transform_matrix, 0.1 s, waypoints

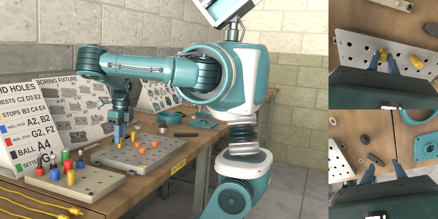R 331 -340 166, 0 0 -100, 0 -100 0, 50. L 402 96 56, 0 0 -100, 0 -100 0, 23. Base. Camera -266 1133 431, 42 -89 -20, -90 -44 6
right matrix: 1.000 -0.001 -0.003 0.331 -0.001 -1.000 -0.003 -0.340 -0.003 0.003 -1.000 0.166; gripper: 0.050
left matrix: 1.000 -0.003 0.003 0.402 -0.003 -1.000 0.000 0.096 0.003 0.000 -1.000 0.056; gripper: 0.023
base: 0.000 0.000 0.000

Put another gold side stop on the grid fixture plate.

right matrix: 1.000 0.000 0.000 0.331 0.000 -1.000 0.002 -0.340 0.000 -0.002 -1.000 0.166
left gripper: 0.034
base: 0.001 0.000 0.000
